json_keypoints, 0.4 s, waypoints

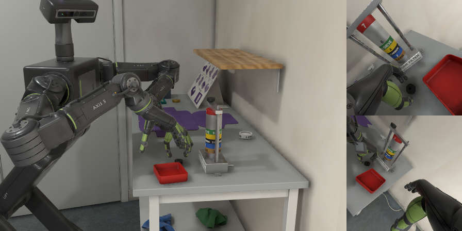R 411 -241 174, 1 1 -100, 85 52 1, 96, tips 15 -12 123, 21 106 124, 4 106 125, -13 107 122, -28 104 102. L 424 43 43, 5 2 -100, -97 -23 -5, 43, tips 16 -16 125, 24 -74 125, 6 -74 125, -10 -41 64, -22 -40 58. Base. Camera 599 -1274 558, -14 95 -27, 99 15 0
{"right": {"points": [410.3, -242.4, 293.9, 361.6, -271.7, 173.3, 460.6, -211.3, 174.5], "thumb": [15.0, -12.1, 123.1], "index": [21.1, 105.7, 124.2], "middle": [4.0, 106.3, 125.3], "ring": [-12.5, 106.7, 121.6], "little": [-28.2, 104.4, 102.2]}, "left": {"points": [418.5, 41.2, 162.6, 393.4, 36.0, 41.2, 454.9, 50.4, 44.3], "thumb": [15.7, -15.7, 124.5], "index": [24.2, -73.9, 125.2], "middle": [6.4, -73.9, 125.1], "ring": [-10.1, -41.3, 64.3], "little": [-21.9, -39.7, 58.2]}, "base": [0.0, 0.0, 0.000]}

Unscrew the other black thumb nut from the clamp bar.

{"right": {"points": [410.1, -242.1, 293.9, 361.5, -271.4, 173.4, 460.5, -211.0, 174.5], "thumb": [14.9, -12.0, 123.1], "ring": [-12.6, 106.7, 121.6]}, "left": {"points": [431.3, 50.6, 280.1, 407.4, 56.8, 158.9, 466.0, 43.0, 161.6], "thumb": [14.8, -19.0, 124.6], "index": [24.2, -73.5, 125.2], "middle": [6.3, -74.1, 125.1], "ring": [-10.1, -40.6, 66.2], "little": [-21.4, -38.7, 59.9]}, "base": [0.1, 0.0, 0.000]}
